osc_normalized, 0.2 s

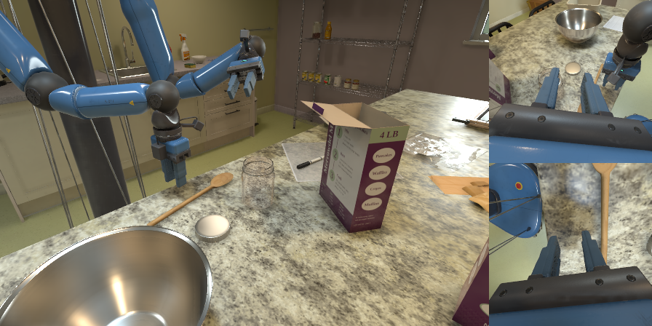R 442 166 48, 0 0 -100, 93 38 0, 36. L 448 366 258, 68 -63 -38, -73 -65 -21, 36. Camera 1094 -1 438, -76 45 -47, 51 86 -1

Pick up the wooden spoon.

[0.040, 0.050, -0.009, 0.025, 0.019, -0.001, 0.24, 0.002, 0.001, -0.001, 0.000, 0.000, 0.000, 0.24]
